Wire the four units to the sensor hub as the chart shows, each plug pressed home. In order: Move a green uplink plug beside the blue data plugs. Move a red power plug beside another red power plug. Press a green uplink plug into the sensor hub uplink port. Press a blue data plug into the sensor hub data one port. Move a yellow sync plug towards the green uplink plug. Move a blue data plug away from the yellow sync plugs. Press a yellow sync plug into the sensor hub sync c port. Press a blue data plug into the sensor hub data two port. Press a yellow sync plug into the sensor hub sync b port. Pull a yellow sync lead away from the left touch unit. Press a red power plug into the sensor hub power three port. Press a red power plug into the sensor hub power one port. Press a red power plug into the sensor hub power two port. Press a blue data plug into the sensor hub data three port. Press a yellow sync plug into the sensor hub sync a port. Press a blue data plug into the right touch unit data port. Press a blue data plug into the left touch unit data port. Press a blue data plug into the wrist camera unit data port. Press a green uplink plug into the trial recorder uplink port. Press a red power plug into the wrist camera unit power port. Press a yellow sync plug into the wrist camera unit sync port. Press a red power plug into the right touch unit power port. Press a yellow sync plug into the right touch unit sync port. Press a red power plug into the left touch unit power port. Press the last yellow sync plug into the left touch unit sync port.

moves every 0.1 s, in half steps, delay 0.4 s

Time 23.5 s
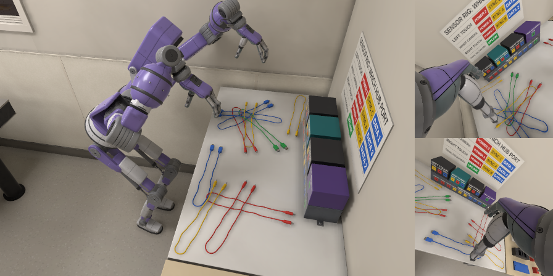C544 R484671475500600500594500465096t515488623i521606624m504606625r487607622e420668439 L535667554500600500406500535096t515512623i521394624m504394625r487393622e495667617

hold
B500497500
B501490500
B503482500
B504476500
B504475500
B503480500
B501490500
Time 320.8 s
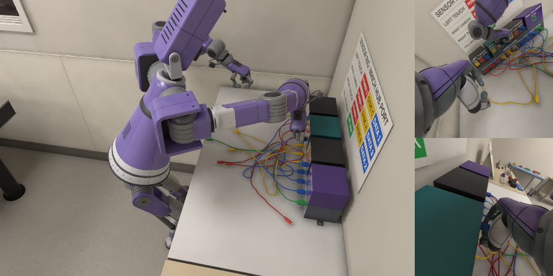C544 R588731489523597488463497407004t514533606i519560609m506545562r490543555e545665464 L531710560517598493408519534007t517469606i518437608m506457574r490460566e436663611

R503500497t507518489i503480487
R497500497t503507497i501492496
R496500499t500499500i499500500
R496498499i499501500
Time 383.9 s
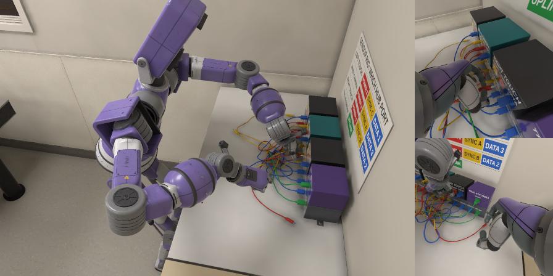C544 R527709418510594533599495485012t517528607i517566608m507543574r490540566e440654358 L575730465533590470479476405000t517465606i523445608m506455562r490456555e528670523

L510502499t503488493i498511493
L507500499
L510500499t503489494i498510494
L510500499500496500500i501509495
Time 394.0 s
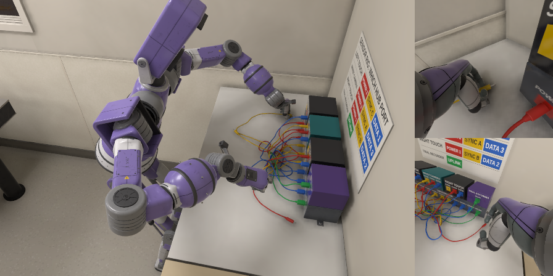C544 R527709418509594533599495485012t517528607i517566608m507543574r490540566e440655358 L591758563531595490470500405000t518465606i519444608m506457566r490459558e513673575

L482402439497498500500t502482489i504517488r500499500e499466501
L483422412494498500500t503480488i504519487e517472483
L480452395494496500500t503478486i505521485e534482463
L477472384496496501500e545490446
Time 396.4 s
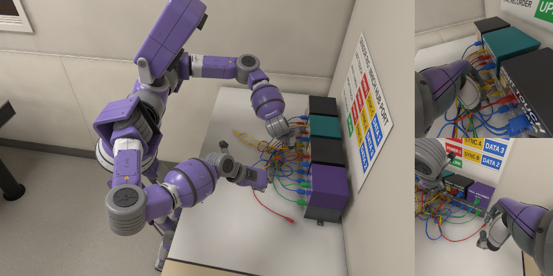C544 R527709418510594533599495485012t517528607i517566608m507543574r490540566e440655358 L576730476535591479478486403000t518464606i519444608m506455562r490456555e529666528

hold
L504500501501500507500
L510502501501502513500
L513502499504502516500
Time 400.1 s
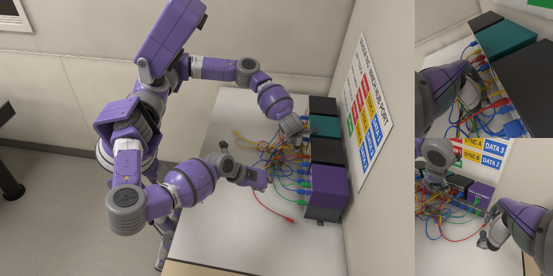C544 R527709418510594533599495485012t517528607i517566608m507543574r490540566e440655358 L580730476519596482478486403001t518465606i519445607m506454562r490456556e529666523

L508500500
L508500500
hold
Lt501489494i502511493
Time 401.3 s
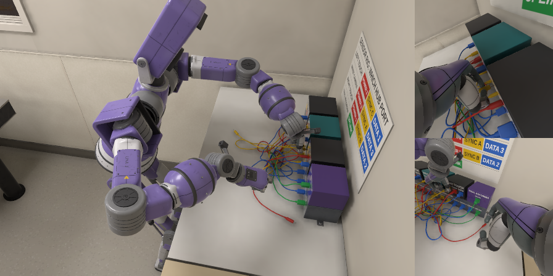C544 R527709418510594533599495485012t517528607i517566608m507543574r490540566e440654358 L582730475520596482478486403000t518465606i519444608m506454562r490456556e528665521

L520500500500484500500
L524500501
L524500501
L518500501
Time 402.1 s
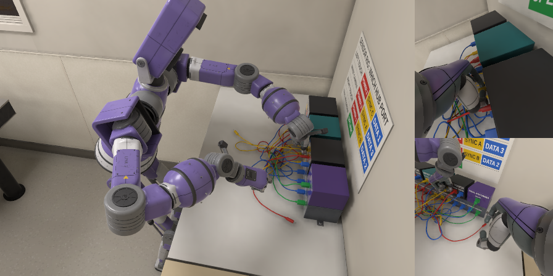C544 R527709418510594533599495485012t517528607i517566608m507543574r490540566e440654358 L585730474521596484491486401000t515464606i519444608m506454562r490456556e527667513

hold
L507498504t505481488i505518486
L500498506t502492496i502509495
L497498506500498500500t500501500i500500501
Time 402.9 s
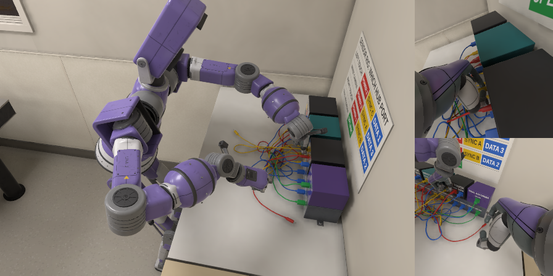C544 R527709417510594533599495485012t517528607i517566608m507543574r490540566e440654358 L585730475522596484491486401001t515465606i519444608m506454562r490456556e528667515

L472460506506500494500t501503500i499494500m500501505r500502504
L456452510511498494500t502501500m500502507r500503506e504466524
L446450511514498494500i500498499m500500507r500501506e503464520
L446456511516500496500m500500506r500501506e503470514
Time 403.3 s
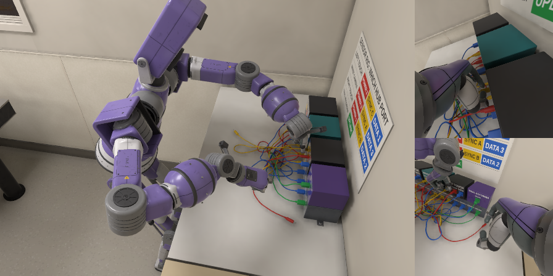C544 R527709418510594533599495485012t517528607i517566608m507543574r490540566e440654358 L584728475523596485491487401004t515467606i518442608m506454562r490456556e528666516

L455468509513500499500m500500505r500501505
L473484507508500500500m500500502
Lm500500502
L500500500
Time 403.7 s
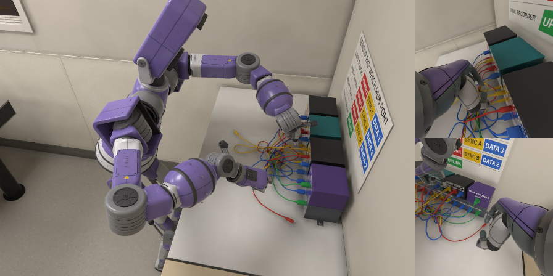C544 R527709418510594533599495485012t517528607i517566608m507543574r490540566e440654358 L575718477528596493491495401008t517469606i518437608m506456569r490458561e529660521

Lt501500500
hold
hold
B500498495
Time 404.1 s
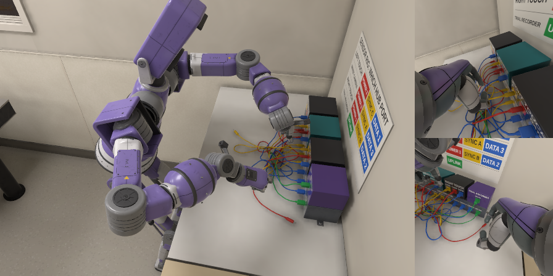C544 R527709418510594533599495485012t517528607i517566608m507543574r490540566e440655358 L571715479529596497491500400008t517469606i518437608m506456573r490460566e529658522

B500493482
B501486464
B501479448
B500476439
B500475438
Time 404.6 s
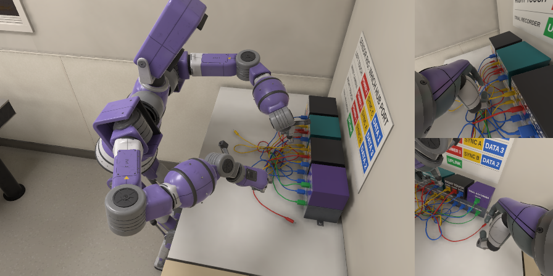C544 R527709417510594533599495484012t517528607i517566608m507543574r490540566e437655357 L571715477528596497490500400008t518469606i518437608m506456574r490460566e529658519

B500478444
B500484458
B500492477
hold
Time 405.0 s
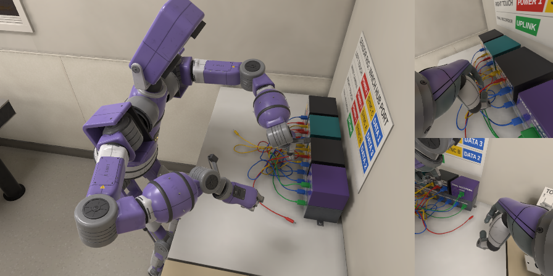C544 R513710394515594531595495469012t517528607i517566608m507543574r490540566e414655348 L566715447527596493475500403008t518469606i518437608m506456574r490460566e531658493

hold
hold
hold
hold
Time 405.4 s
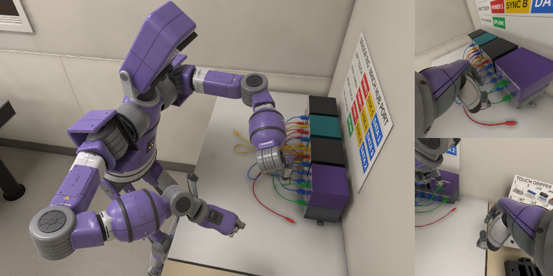C544 R502710379518594530591495459012t517528607i517566608m507543574r490540566e402655345 L559715427527596490465500406008t518469606i518437608m506456574r490460566e531658480

hold
hold
L497516492500508500500t500502500i500498500
L496534479500516497500
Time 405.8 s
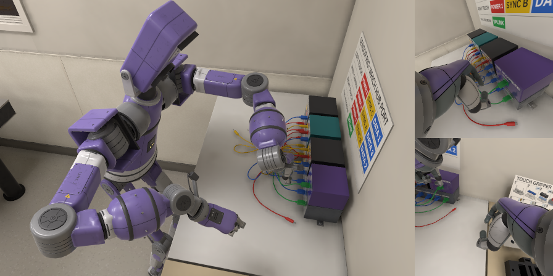C544 R502709380518594529591495460012t517528607i517566608m507543574r490540566e402655346 L560715428527596490466500406008t518469606i518437608m506456574r490460566e531658481

L491554463499524496500
L489568455499528496500
L489580455497530497500
L490582462497526497500e487538479
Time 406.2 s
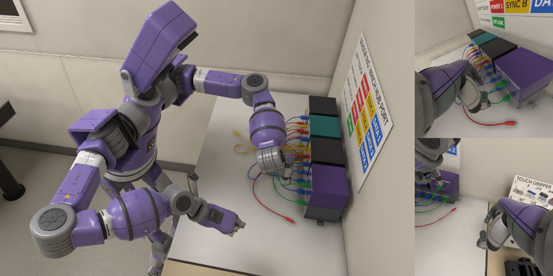C544 R502709380518594529591495460012t517528607i517566608m507543574r490540566e402655346 L560716427526596489464500407008t518470606i518436608m506456574r490460566e531658481

L494576475497518497500e489534483
L496566487499510499500
L499550496
L499534499499502499500
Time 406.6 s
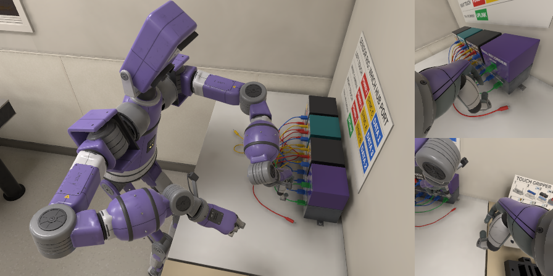C544 R502709380518594529591495459012t517528607i517566608m507543574r490540566e402655346 L558730419526595484447500415011t518471606i518435608m506456574r490460566e529665476

L500518500
L500508500500502500500
hold
hold
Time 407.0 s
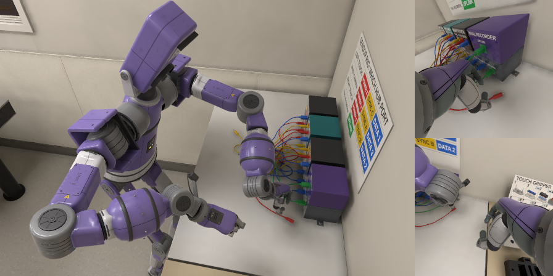C544 R502709380518594529591495459012t517528607i517566608m507543574r490540566e402655346 L557743415526595481440500420011t518471606i518435608m506456574r490460566e526672473

L506506497
L511514491500498500500
L517524486
L518532484500496500500
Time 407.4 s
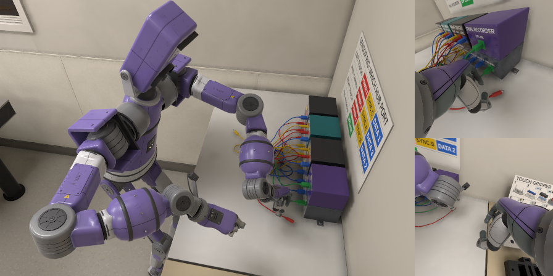C544 R502709380518594529591495459012t517528607i517566608m507543574r490540566e402655346 L557746415526595480439500421011t518471606i518435608m506456574r490460566e526674473

L517536486
L513538490
L508532494
L503526497
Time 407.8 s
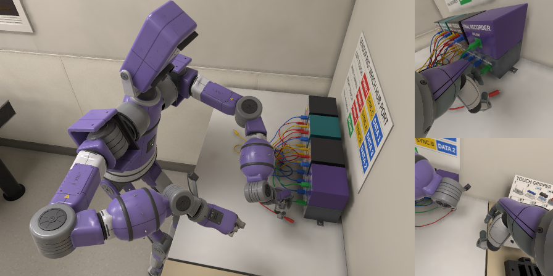C544 R502709380518594529591495459012t517528607i517566608m507543574r490540566e402655346 L559749413526595480440500420011t518471606i518435608m506456574r490460566e525676471

L500516500
L500510500
L500504500
hold
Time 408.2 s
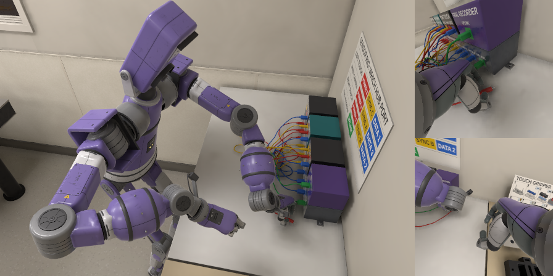C544 R502709380518594529591495459012t517528607i517566608m507543574r490540566e402655346 L562756411526595481441500419011t518471606i518435608m506456574r490460566e520682467

hold
hold
Lt500495500i500505500
L500502500
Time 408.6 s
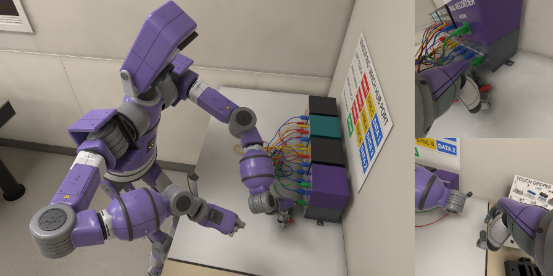C544 R502709380518594529591495459012t517528607i517566608m507543574r490540566e402655346 L562759411526595481441500420011t518471606i518435608m506456574r490460566e519683466

Li500505500
Li501505500
Li501505500
Lt500499500i501505500
Lt500499499i500503499
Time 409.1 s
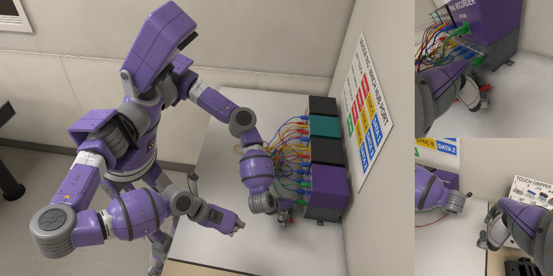C544 R502709380518594529591495459012t517528607i517566608m507543574r490540566e402655346 L562759411526595481441500420005t518467606i518439608m506456574r490460566e519683466

Lt501489494i502510493m500501498r500500498
Lt502480488i504517487m500500497r500500497
Li504517487
Lt502483491i503515491m500500497r500500497
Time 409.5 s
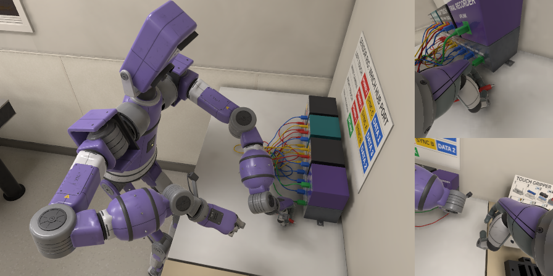C544 R502709380518594529591495459012t517528607i517566608m507543574r490540566e402655346 L562759411526595481441500420002t518467606i519443608m506456574r490460566e519683466

Lt501488495i502512495m500500497r500500497
Lt501491496i502510496m500500497
Lm500500497r500500497
L496498501t501490495i500510494m500500497
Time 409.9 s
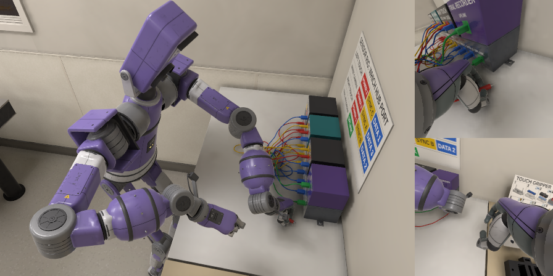C544 R502709380518594529591495459012t517528607i517566608m507543574r490540566e402655346 L562759411526595481441500420000t518464605i519444607m507456571r490460563e519683466

L486494503
L473480507m500500497r500499498
L460456511500498500500
L458428520500496500500t501489494i502511493m500499498r500499498
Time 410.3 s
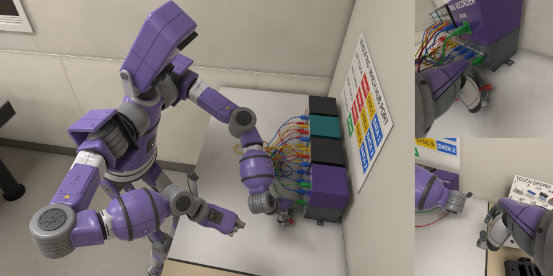C544 R502709380518594529591495459012t517528607i517566608m507543574r490540566e402655346 L561759411526595481441500420000t518465606i520444608m507456567r490460559e520683466

L466400531497494500500t502487493i503513492m500499498r500499499e538440544
L486390551496494501500t502484491i502515490r500499499e543430562
L506396574497492503500t503482489i500517488r500498499e543434582
L519416595496490504500t503480487i503519486e538448598
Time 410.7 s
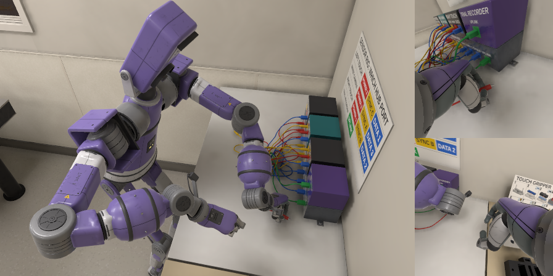C544 R502709380518594530591495460012t517528607i517566608m507543574r490540566e402655346 L555752413526595481441500419000t518465606i519444608m507456564r490459557e522681469

L526438613494488503500t503478486i504520485e533460614
L530460623494488503500e521472623
L533476629494488503500e512482630
L533486631494488503500e500488630
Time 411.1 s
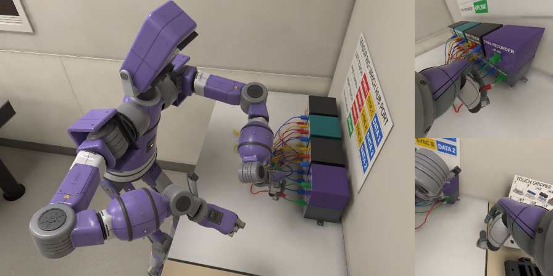C544 R502710380518594530591495459012t517528607i517566608m507543574r490540566e402655346 L554729427527594478446496416000t518464605i519444607m507455562r490457556e533665487

L530494629494488503500e489492627
L530494631494488503500e478492627
L530498629496488501500e468496623
L531500630496488501500t502482489i504517488e458498616
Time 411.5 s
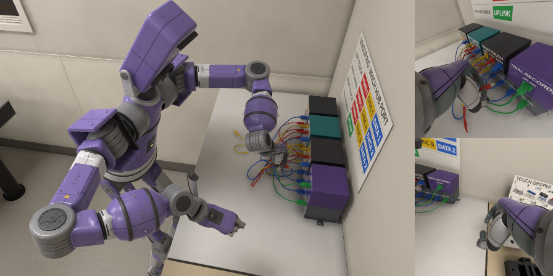C544 R502710380518594530591495459012t517528607i517566608m507543574r490540566e402655346 L560723453527593476453491412000t518464606i519444608m507455562r490457556e536661514

L530500629494488500500t502487492i503514491m500499499r499499499e448500612
L530502626494488500500t501491495i502510494e442500603
L533502629494488500500r500500499
L534502627494488500500r500501500
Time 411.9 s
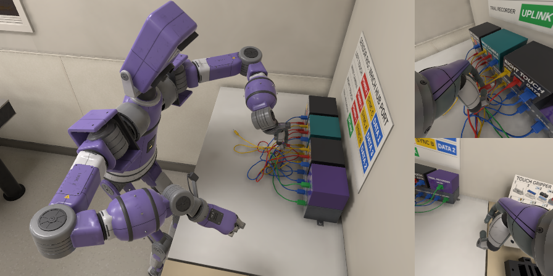C544 R502709380518594530591495459012t517528607i517566608m507543574r490540566e402655346 L566723477528593475460488409000t518464606i519444608m507455562r490457556e532660534

L538504629493488501500
L541508626493488501500
L545512616493488499500t501489494i501511493m500501501
L550518597494488497500
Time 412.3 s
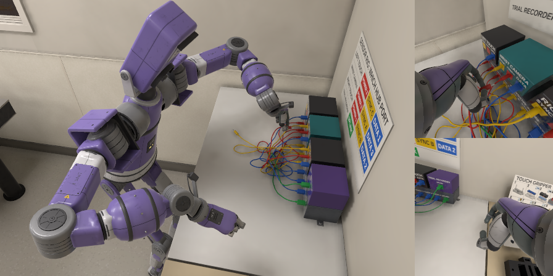C544 R502709380518594530591495459012t517528607i517566608m507543574r490540566e402655346 L573723503530591473467483407000t519465606i520444608m507454562r490456555e520660556

L550524569496490499500t501487493i502513491r500500501
L542524540497494500500t501485491i503515490
L534520517499496499500t502482490i504517488
L520512503t502480488i504518486
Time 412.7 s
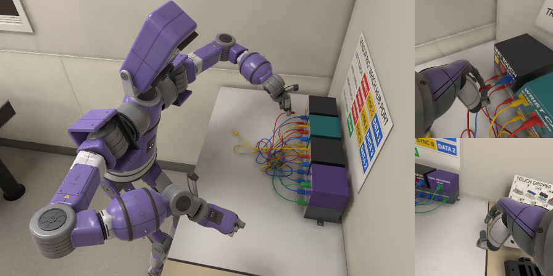C544 R502709380518594529591495459012t517528607i517566608m507543574r490540566e402655346 L582725528532590471475478406000t519465606i519444608m507455562r489457555e508662568

Lt501484491i503515489r500500499
Lt501489494i503512493m500499499r500499499
L500500500t501491496i502510494
hold
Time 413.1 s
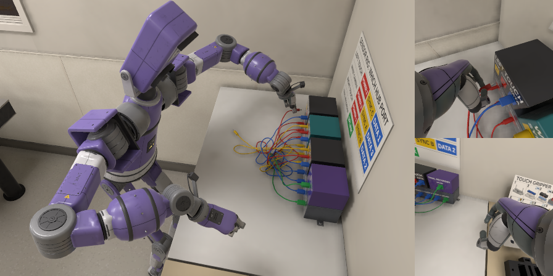C544 R502709380518594529591495459012t517528607i517566608m507543574r490540566e402655346 L590729535533589470479476405000t519464605i519444607m507455562r489457556e508663568

Lm500501501r500501500
hold
hold
L504500499500504508500
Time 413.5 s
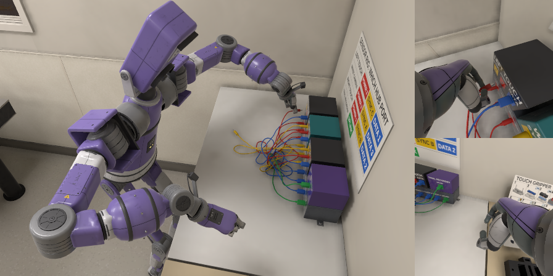C544 R502709380518594529591495459012t517528607i517566608m507543574r490540566e402655346 L590730536534589470479476405000t519465606i520444608m507454562r489456555e509663567

L510502499501508516500
L514502497504508518500e527490476
L516502499504508518500
L514500500504508518500
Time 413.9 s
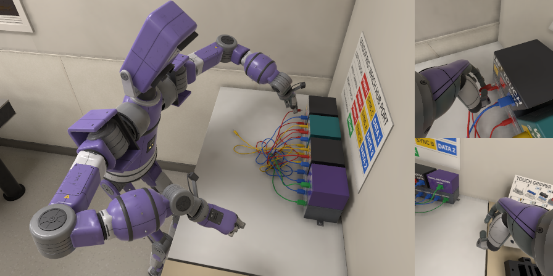C544 R502709380518594529591495459012t517528607i517566608m507543574r490540566e402655346 L590730536533589470479476405000t519465606i521444608m507455563r489457555e509663567

L511502500504508518500
L510502499
L510500499
L507500499
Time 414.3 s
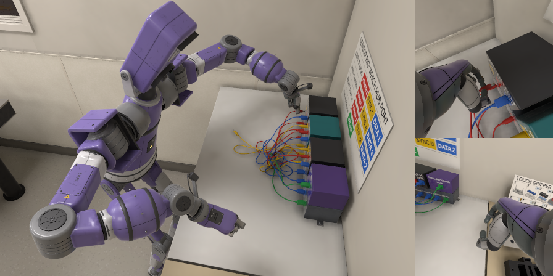C544 R502709380518594529591495459012t517528607i517566608m507543574r490540566e402655346 L593730535520594471477475406000t519465606i521444608m507455563r489457555e513662563

L508500497
L510500499500494500500
L510498499500490500500
L507498496500492500500t501488494i500512492r500500501
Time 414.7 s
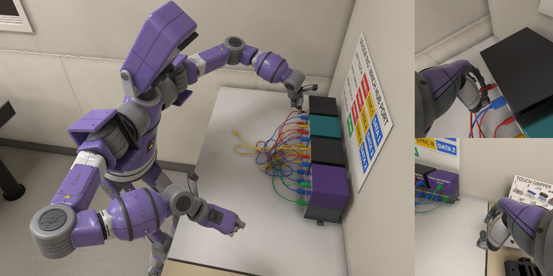C544 R502709380518594529591495459012t517528607i517566608m507543574r490540566e402655346 L595731535513595472476475406000t519465606i521444608m507455563r489457555e517661559

Lt502485492i501514490
Lt503483490i502516488
Lt503481488i502518486
Lt504479487i504519485
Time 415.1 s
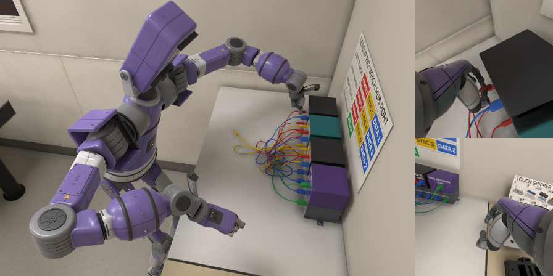C544 R502709380518594529591495459012t517528607i517566608m507543574r490540566e402655346 L596731535514595473481476405000t518465606i521444608m507455563r489457555e519662557

Lt504478486i505520484
L506498500500496500500
L510498499500486500500
L514498497500480500500
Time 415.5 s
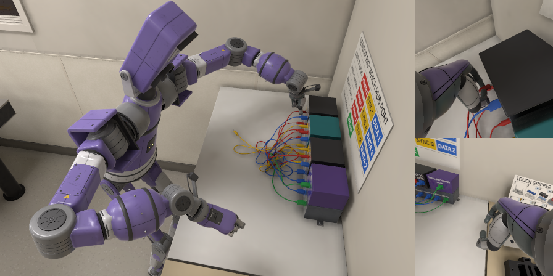C544 R502709380518594529591495459012t517528607i517566608m507543574r490540566e402655346 L596730534514595473481476405000t518464605i519444607m507455563r489457556e519661557

L518498496499486499500
L520498497499492499500
L523498497
L523500497
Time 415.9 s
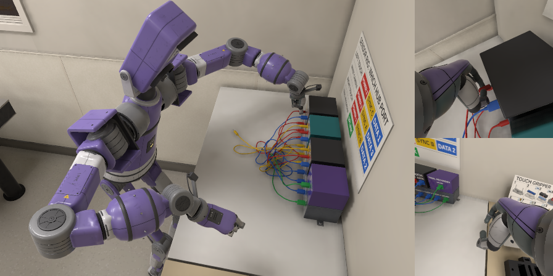C544 R502709380518594529591495459012t517528607i517566608m507543574r490540566e402655346 L596730534515595474487476404000t517464606i519444607m507455563r489457556e520662556

L517500497t505479486
hold
hold
hold
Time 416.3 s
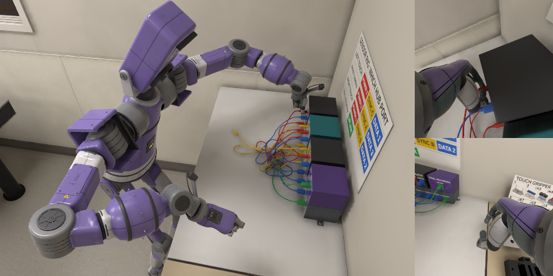C544 R502709380518594529591495460012t517528607i517566608m507543574r490540566e402655346 L598730534517595474492475403000t515464605i519444608m507455563r489457556e522662553

hold
L506496497t504487492i503514491
L499496499t501498499i501503499
L497498500t500501500i500499500
L499498499t500501500
L497492500t499502500i499498499
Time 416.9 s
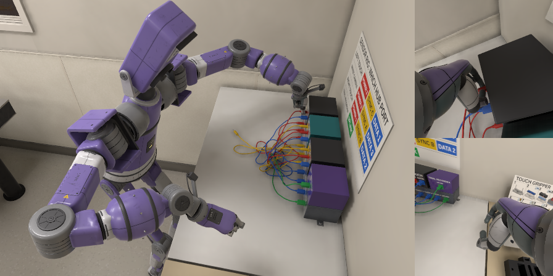C544 R502709380518594529591495459012t517528607i517566608m507543574r490540566e402655346 L598730534517595474492475403000t515464605i519444608m507455563r489457556e522662553

L494484500501500499500t500503499i500498499
L484472504507500496500t500505500i499495499m500501503r500501503
L472462506511500494500t502503501m500501506r500501505
L456452510520498494500t502501501m500500507r500501505
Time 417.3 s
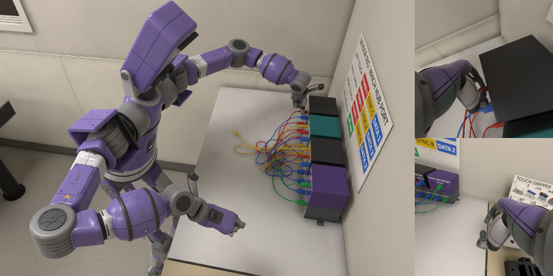C544 R502709380518594529591495459012t517528607i517566608m507543574r490540566e402655346 L598730534517595474492475404002t515465606i518442608m507455563r489457556e521662554

L446450511527498493500m500500506r500501505
L448456510527500493500m500500506r500501505
L456468507523500497500t501500500r501501504
L475482506514500500500
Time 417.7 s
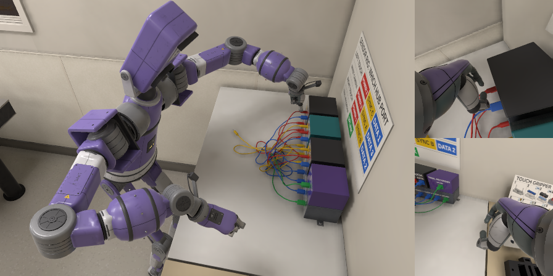C544 R502709380518594529591495459012t517528607i517566608m507543574r490540566e402655346 L592722536521596482491484402008t516470606i518437607m507456568r489458560e517660559

Lr500501501
hold
hold
L484500504500512500500t500502500i500498500
